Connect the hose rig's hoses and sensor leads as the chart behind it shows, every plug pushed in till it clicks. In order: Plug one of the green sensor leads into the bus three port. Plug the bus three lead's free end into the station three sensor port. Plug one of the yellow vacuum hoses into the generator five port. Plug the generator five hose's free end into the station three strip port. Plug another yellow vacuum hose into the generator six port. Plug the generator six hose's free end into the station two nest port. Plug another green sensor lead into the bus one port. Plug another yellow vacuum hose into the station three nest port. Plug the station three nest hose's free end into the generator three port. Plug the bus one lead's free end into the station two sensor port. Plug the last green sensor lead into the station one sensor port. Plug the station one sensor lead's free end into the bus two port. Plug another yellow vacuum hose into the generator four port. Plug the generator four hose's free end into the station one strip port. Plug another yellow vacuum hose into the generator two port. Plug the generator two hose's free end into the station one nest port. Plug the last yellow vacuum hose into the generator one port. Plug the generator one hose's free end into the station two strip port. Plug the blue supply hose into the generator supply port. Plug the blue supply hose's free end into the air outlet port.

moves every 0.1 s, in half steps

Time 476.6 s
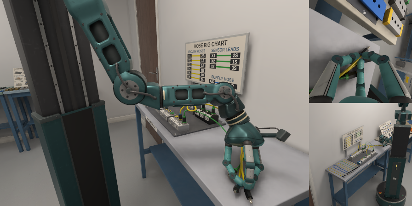C518 R555584332484579441406469485007t500488652i512507653m491505650e483524362

R501516494
R501506494t500505498
R501496494500500500500
R501488494
R501478497
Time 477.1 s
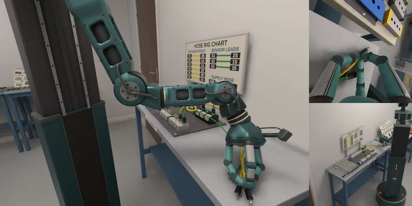C518 R555583331483579441406469485003t500489652i507504650m491505650e482524362

R498466501m503498499
R498458501t500506497i497498498
R498454501t500507497i496498498m505497498
R500464500
R502482499
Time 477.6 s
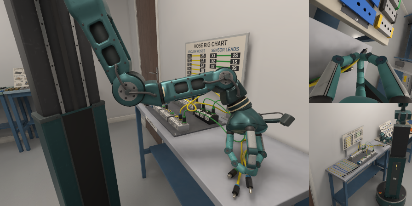C518 R555573331484579441406469485001t500489652i505503650m491505650e482525362

Ri496498498
R500500500
hold
hold
hold
